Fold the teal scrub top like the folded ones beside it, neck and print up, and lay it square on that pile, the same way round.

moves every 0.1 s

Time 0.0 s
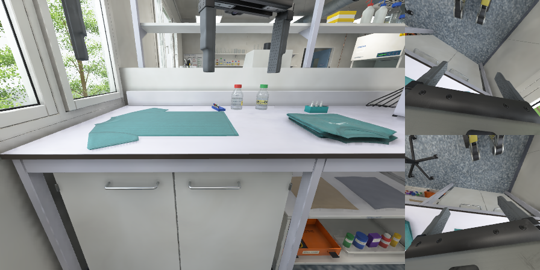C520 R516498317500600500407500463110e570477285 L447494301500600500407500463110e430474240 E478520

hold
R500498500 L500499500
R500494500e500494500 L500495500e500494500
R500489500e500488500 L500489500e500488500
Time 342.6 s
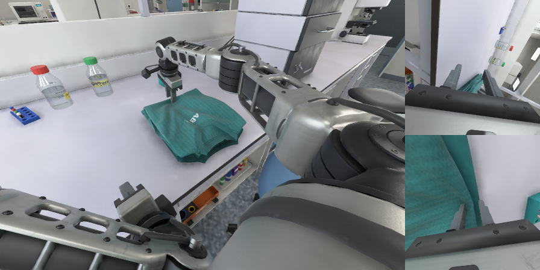C541 R465585409489596525440474575029e520532342 L461581293440545566468411532049e429524261 E455541

R498499503502500501506
R499499502
R500498502501500501500
R499495501
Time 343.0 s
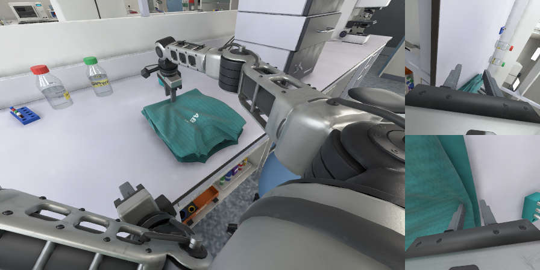C541 R464585410488595527440471575035e521532342 L461581293440545566468411532049e429524261 E455541

R500491500501500501500
R500488499501500501500e507491501 Le500499500
R501486499501500501500
R501486498501500501500
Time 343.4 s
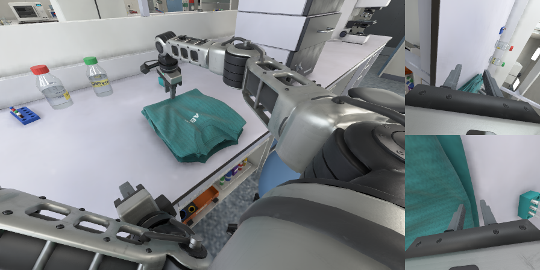C541 R465580410487595529440469574035e523529343 L461581293440545566468411532049e429524261 E455541

R502486498501500501500
R503486498
R503486496
R504486494
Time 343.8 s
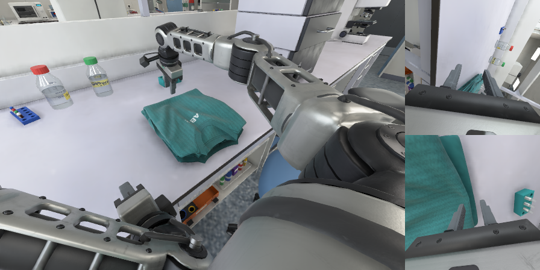C541 R466574409486594530441468574035e526527343 L461581293440545566468411532049e429524261 E455541

R506487493499500500500
R508487492
R508487490498500500500
R509487489
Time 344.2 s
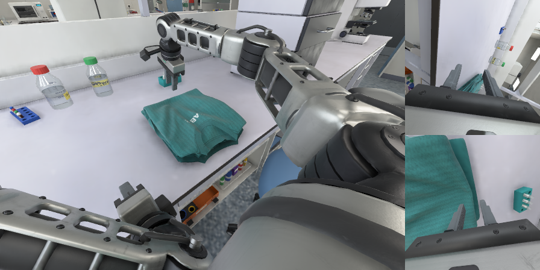C541 R469568405486595528441469574035e532525344 L461581293440545566468411532049e429524261 E455541

R510487488
R510487488499500500500
R510487488
R510488487499499500500
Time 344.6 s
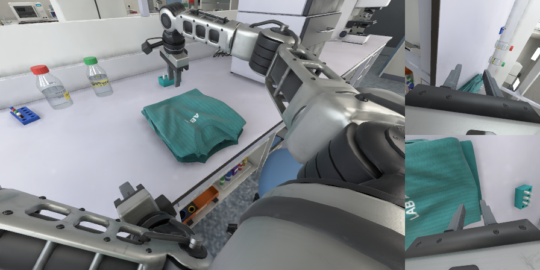C541 R473562400486595527441470575035e539523344 L461581293440545566468411532049e429524260 E455541

R510490488499499500500
R507494493499500500500
hold
hold
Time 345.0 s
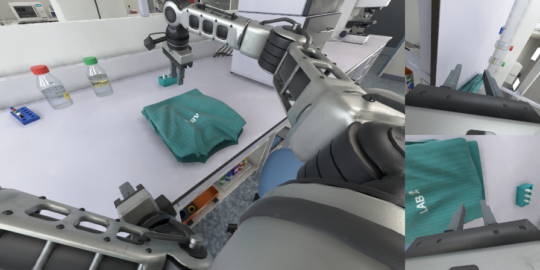C541 R476560396486595527440470574035e543522343 L461581293440545566468411532049e429524261 E455541

R499500500
R500499499
R500494497499500500500
R501487494498500499500
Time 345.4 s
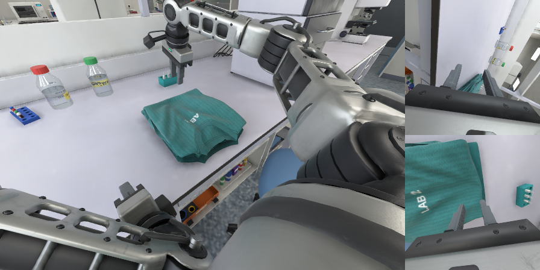C541 R476558396486596525440471575035e543522343 L461581293440545566468411532049e429524260 E455541

R502482489e500488499
R503480486498500498500
R505478484497500498500
R506478482497500498500
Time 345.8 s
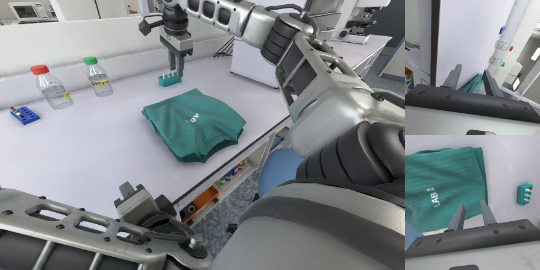C541 R477550390488597523439475575035e543517343 L461581293440545566468411532049e429524261 E455541

R507479479497500498500
R508481476497500497500
R509485474496500497500
R510488474496500497500
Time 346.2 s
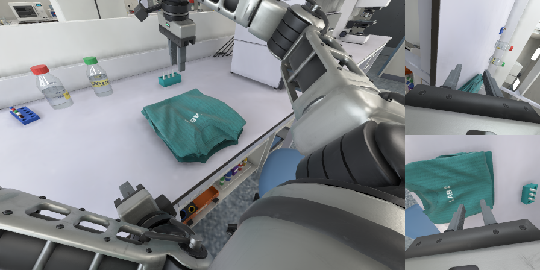C541 R481541379492598518439481577035e546515342 L461581293440545566468411532049e429524261 E455541

R511490474496500497500
R511492473496500497500
R511494475497500497500
R510496477497500498500e512493496
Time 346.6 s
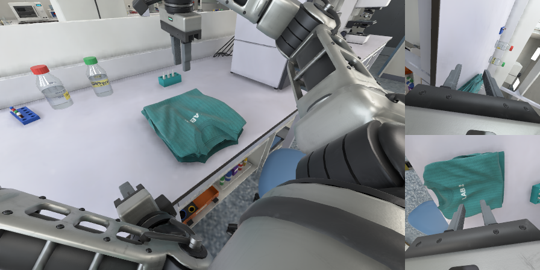C541 R485538369495599514438486577035e550514341 L461581293440545566468411532049e429524261 E455541

R509498480497500498500e510491496
R508498484e508495497
R504500491499500499500
hold
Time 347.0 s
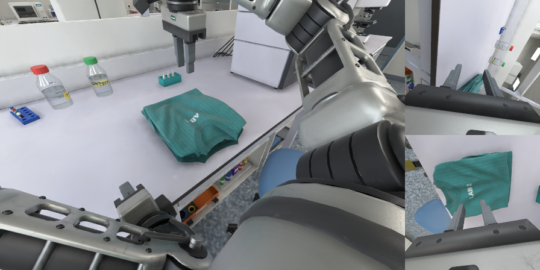C541 R488537362497599511438489578035e554512340 L461581293440545566468411532049e429524261 E455541

hold
hold
R501502500499495500503
R502503501499491499506
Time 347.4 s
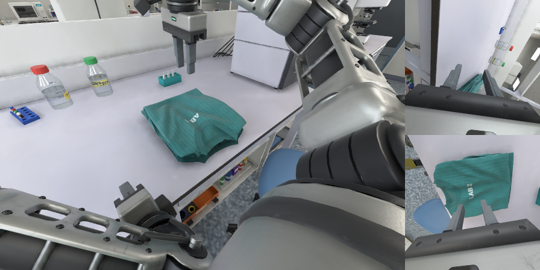C541 R488538362497599511436490576038e554512340 L461581293440545566468411532049e429524261 E455541

R503504501500489499500
R503504501500488499504
R503505501500486499500
R503506502500486499504
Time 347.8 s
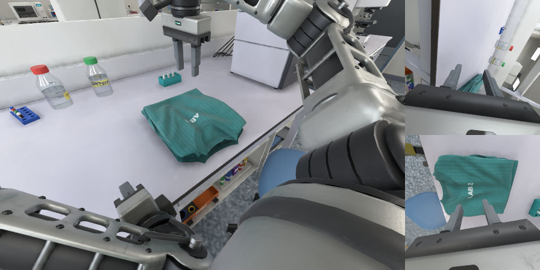C541 R489540363497599510421492561049e555513340 L461581293440545566468411532049e429524261 E455541

R504508502500485499500
R504508501500484499504
R504508501500483499500
R503509501500483499504
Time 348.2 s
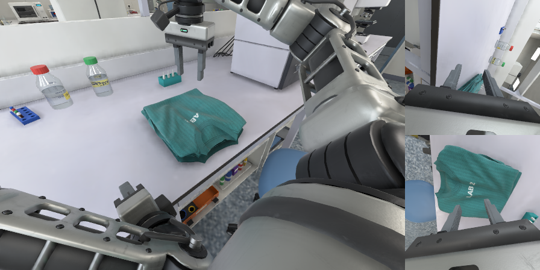C541 R491543363496600509409493540057e557516340 L461581293440545566468411532049e429524261 E455541

R504511502499483499500
R504511502499482499505
R503512501500481499500
R503512501500481499505e505502499
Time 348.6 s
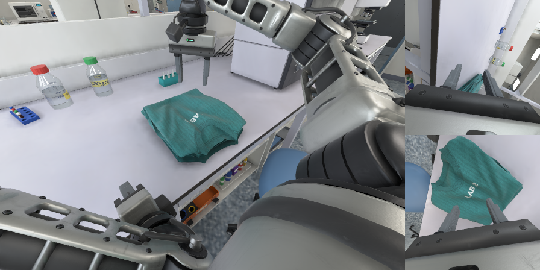C541 R493549364495600507401494514067e559518340 L461581293440545566468411532049e429524261 E455541

R503513501500481498500
R503513501500481498505
R503514501500481499500
R504514501500480499505
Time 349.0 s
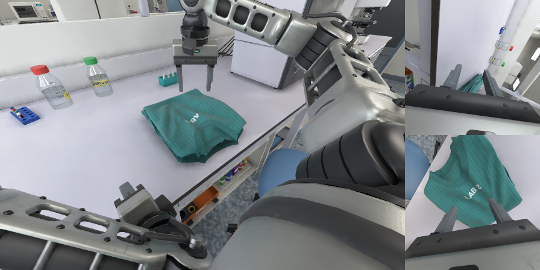C541 R494555365496600506401497485077e562520339 L461581293440545566468411532049e429524261 E455541

R503515501500480499500
R502515501500481499504
R502515501500482498500
R502514501500482498504
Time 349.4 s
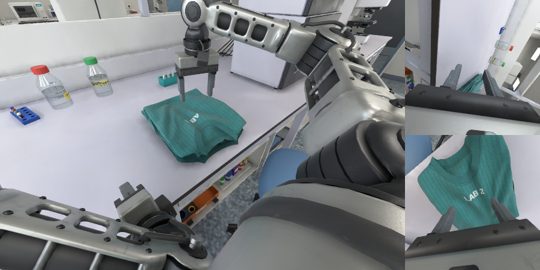C541 R495561365497600505410499457085e563523339 L461581293440545566468411532049e429524261 E455541

R502514500499482499500
R502514500499483499500
R502514501500489499500
R501514501500495500500
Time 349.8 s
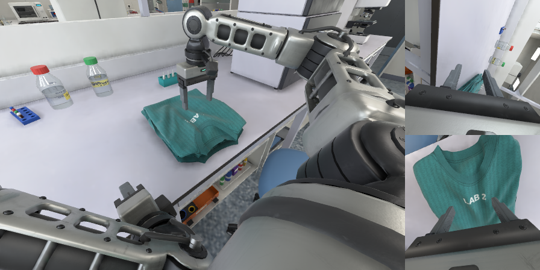C541 R496566365497600503420500440085e564525339 L461581293440545566468411532049e429524261 E455541

R501514500
R501514500
R501514501
R501514501e502500499
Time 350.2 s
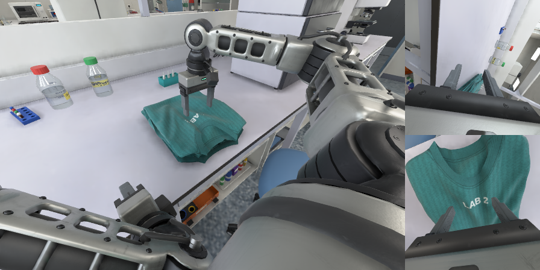C541 R496573365497600503420499439085e565527339 L461581293440545566468411532049e429524261 E455541

R501513500
R500510500
R500507500
hold
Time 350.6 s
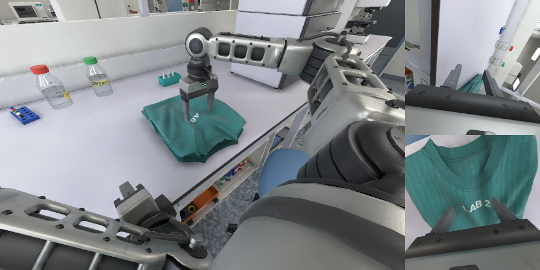C541 R496577365497600503420499439085e566527338 L461581293440545566468411532049e429524260 E455541

R500500500
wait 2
R500502500
R500504500
R500506500
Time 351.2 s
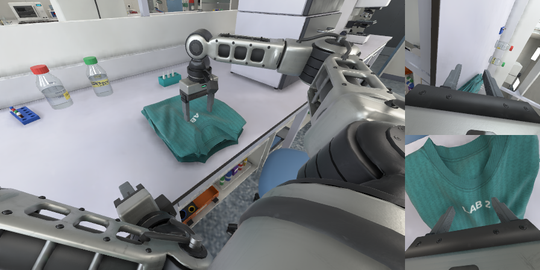C541 R496578365497600503420499439085e566527338 L461581293440545566468411532049e429524260 E455541

R500506500
R500506500
R500505500
R500505500501500500500
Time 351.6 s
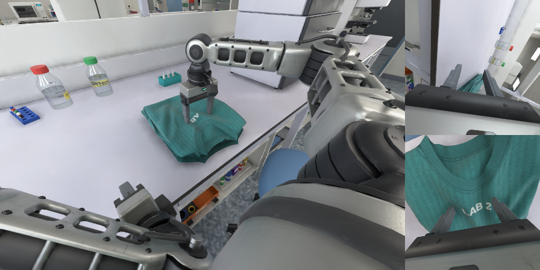C541 R496580366497600503420499439085e566527338 L461581293440545566468411532049e429524260 E455541

R500505500
R500506500
R500506501
R500506501
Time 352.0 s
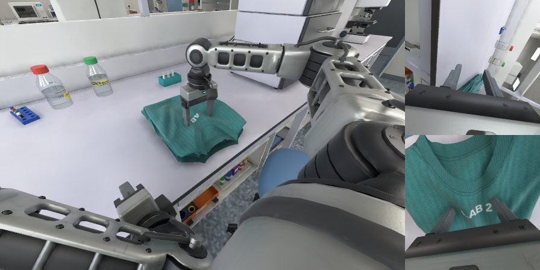C541 R496583366497600504420500440085e566528338 L461581293440545566468411532049e429524260 E455541

R500505500
R500505500
R500505500
R500506500
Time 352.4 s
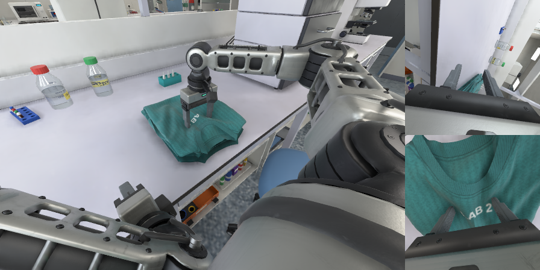C541 R496585366497600504420500439085e566529339 L461581293440545566468411532049e429524261 E455541

R500506500
R500507500
R500507501
R500500500
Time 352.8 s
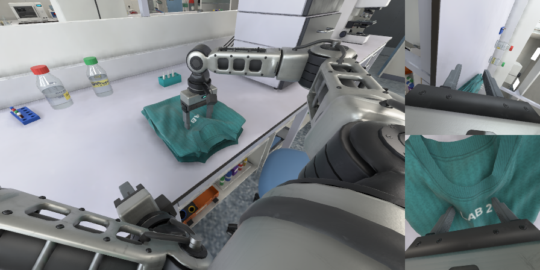C541 R496586366496600504420499439085e566529339 L461581293440545566468411531049e429524261 E455541

hold
R500501501
hold
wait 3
R500502500500500499505
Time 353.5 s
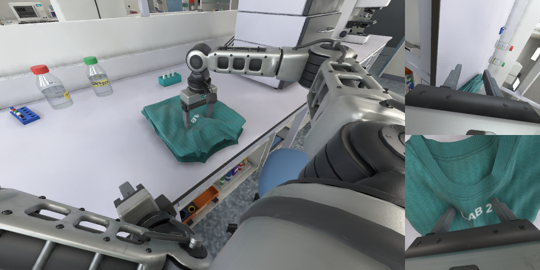C541 R496586366497600504420500439085e566529339 L461581293440545566468411532049e429524261 E455541

R500502500500500499510
hold
R500502500500500500504
hold
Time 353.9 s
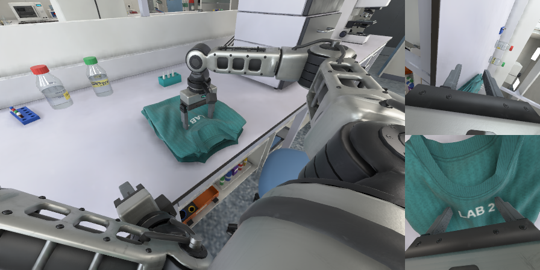C541 R496586366497600504420500439098e565529339 L461581293440545566468411532049e429524261 E455541

R500502500500500500505
hold
R500502500500500499504
hold
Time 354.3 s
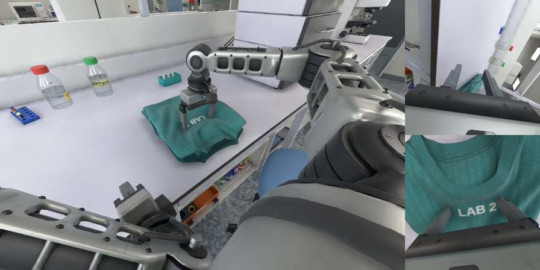C541 R496586366497600504420500440106e565529339 L461581293440545566468411532049e429524261 E455541

R499502500500500500504
hold
R500502499
hold
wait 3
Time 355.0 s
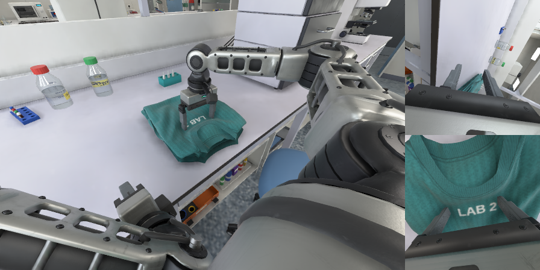C541 R496586366497600504420499440109e566529339 L461581293440545566468411532049e429524261 E455541

R500501500
R500496500
R500491499501500499500
R500488499
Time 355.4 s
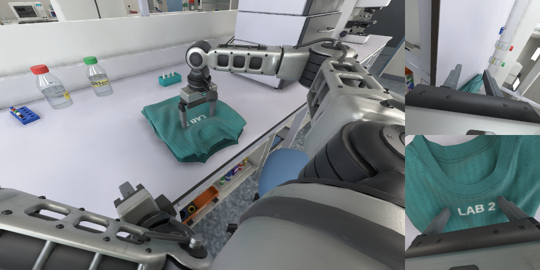C541 R496583366497600504420501440110e566529339 L461581293440545566468411532049e429524260 E455541

R500486499
R500485499
R501486499
R501488498
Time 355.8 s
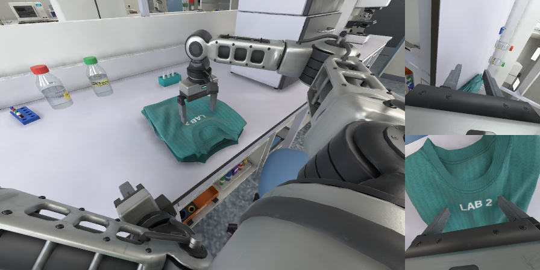C541 R497577365497600505420501440110e566527338 L461581293440545566468411532049e429524260 E455541

R502489498501500500497
R502491497
R503492496500500501496
R506493493500500501500
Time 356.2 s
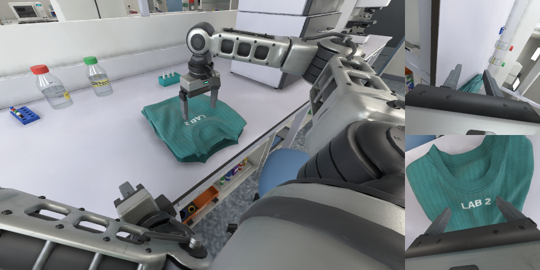C541 R498573364496600505420500440103e567527338 L461581293440545566468411532049e429524260 E455541

R508494490501500500496
R509495488501500500500
R511495486501500501496
R513495484
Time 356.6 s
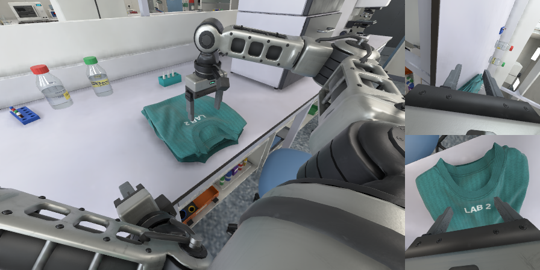C541 R502571358496600507420501440095e572527335 L461581293440545566468411532049e429524260 E455541

R514496482500500500495
R514497482500500500500
R513498483501500501496
R513499484
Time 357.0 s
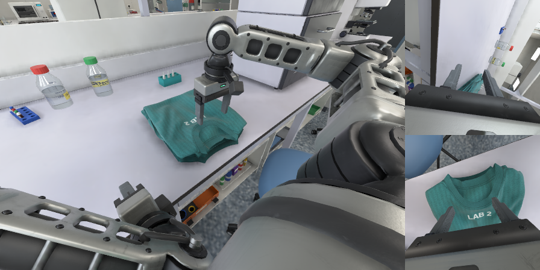C541 R508570350495599509420501440086e579528331 L461581293440545566468411532049e429524260 E455541

R512500484501500501496
R512502484501500501500
R513504484502500501495
R514507484502500501500
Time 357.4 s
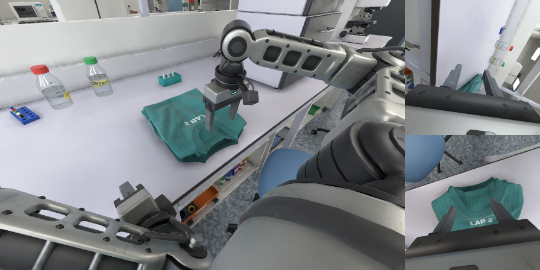C541 R513571343493599511420501440077e586530326 L461581293440545566468411532049e429524260 E455541

R514509484502500502496
R512510484502500502500
R511511486502500502496
R509512489
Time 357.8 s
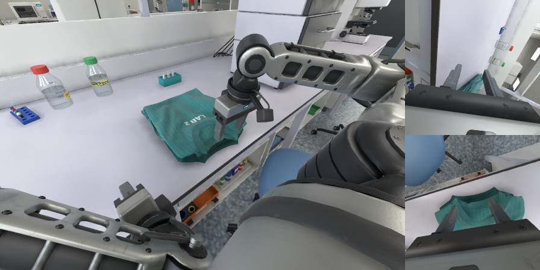C541 R519576337490598514420501440069e594532318 L461581293440545566468411532049e429524261 E455541

R507512491501500501497e509506487
R505512495502500501500
R502511498
R501512499
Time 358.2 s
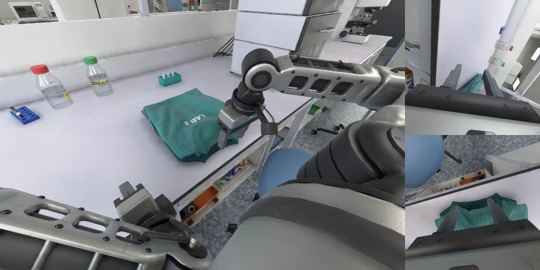C541 R520580335489598516420501440066e597533314 L461581293440545566468411532049e429524261 E455541

R500513500500500500497
R500514500
R500514501
R500514501
